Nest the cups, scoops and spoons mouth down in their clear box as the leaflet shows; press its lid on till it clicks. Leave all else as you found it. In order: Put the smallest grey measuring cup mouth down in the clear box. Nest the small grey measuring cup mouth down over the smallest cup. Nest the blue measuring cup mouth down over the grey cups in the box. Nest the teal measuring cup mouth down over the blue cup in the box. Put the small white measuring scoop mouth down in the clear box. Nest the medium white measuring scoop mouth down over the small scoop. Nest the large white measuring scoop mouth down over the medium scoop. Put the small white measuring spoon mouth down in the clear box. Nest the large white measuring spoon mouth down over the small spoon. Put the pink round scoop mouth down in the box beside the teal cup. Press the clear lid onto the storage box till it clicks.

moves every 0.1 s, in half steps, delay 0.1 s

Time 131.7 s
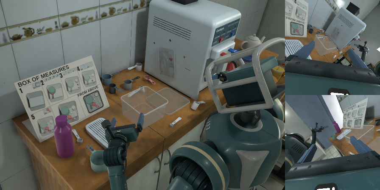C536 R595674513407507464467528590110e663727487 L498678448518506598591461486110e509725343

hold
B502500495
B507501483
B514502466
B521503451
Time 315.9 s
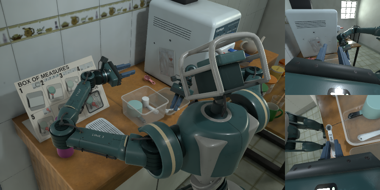C536 R553717511463577448436519574014e647668524 L501661514586500552550527418035e444667410

R470460495470522503500e498496501
R472460495470522503500
R472460495470522503500
R472460495470522503500
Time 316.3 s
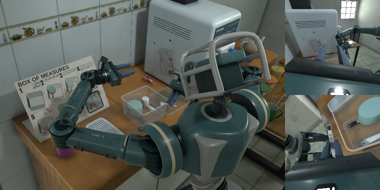C536 R547708510452563439448535578014e646668525 L501661514586500552550527418035e444666410

R472460497470522503500
R472460497470522503500
R472460497470522503500
R472460497470522503500
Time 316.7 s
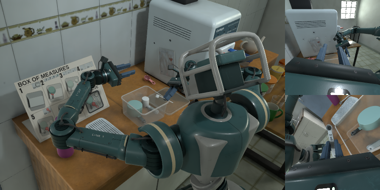C536 R540698509439546436462554575014e646670525 L501661514586500552550527418035e444666410

R471460499470522503500
R471460499470522503500
R471460499470522503500
R471460499470522503500
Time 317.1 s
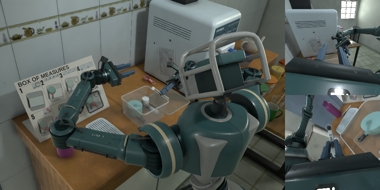C536 R533689508428531438473570566014e646671525 L501661514586500552550527418035e444666410

R473460500472522503500
R473460502472522503500
R473462502470522503500
R473462502470522503500
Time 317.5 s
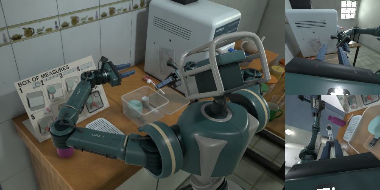C536 R527680508418516446481583553014e647672524 L501661514586500552550527418035e444666410

R473460500470522503500
R473460502471522501500
R473462502470522503500
R473462502470522503500
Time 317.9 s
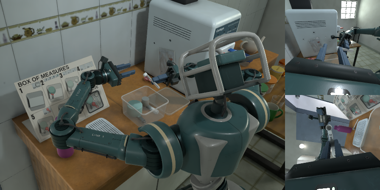C536 R521671508409504458488593536014e646672525 L501661514586500552550527418035e444666410

R477464502473522502500
R479466503475520502500
R483476502481514501500
R489484501489508501500
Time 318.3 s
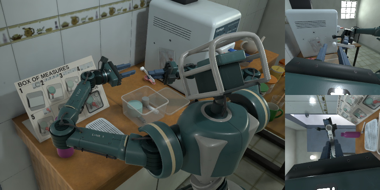C536 R516664509404496472491598518014e644671525 L501661514586500552550527418035e444666410

R496494501494504500500
R498498500498502501500
hold
hold
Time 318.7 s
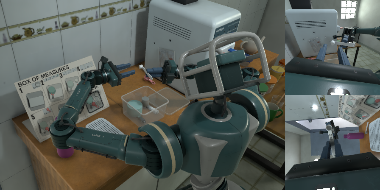C536 R515663509403494475490599514014e643671526 L501661514586500552550527418035e444666410

L505500503
L513502507
L522504512500502500500
L527504517
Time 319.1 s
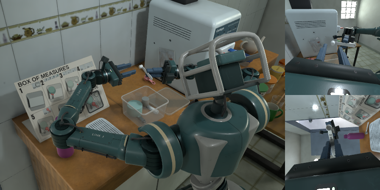C536 R515663509403494475490598514014e643671526 L503661515586500552550527418035e444667411

L530502520
L530500520
L523500514
L515500508
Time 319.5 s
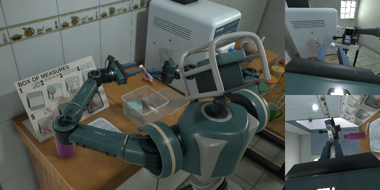C536 R515663509403494475490598514014e643671526 L509661518586500551549528417035e446667416

L507500504
hold
hold
L498500500500500500473
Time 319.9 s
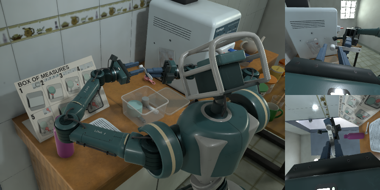C536 R515663509403494475490598514014e643671526 L511661520586500551549528417035e446667418

hold
hold
hold
L500500500
